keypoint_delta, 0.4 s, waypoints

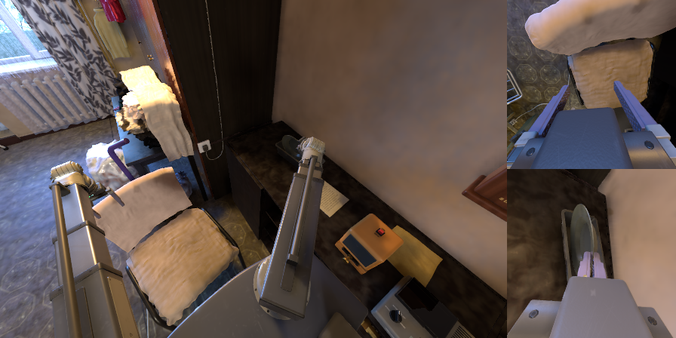R 237 612 698, 5 64 77, 80 -49 36, 4. L -606 697 391, 0 100 0, 77 0 63, 80. Camera 1538, 0 75 66, 100 0 0

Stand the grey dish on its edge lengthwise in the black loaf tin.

R481508508521512487513515485 L500500500
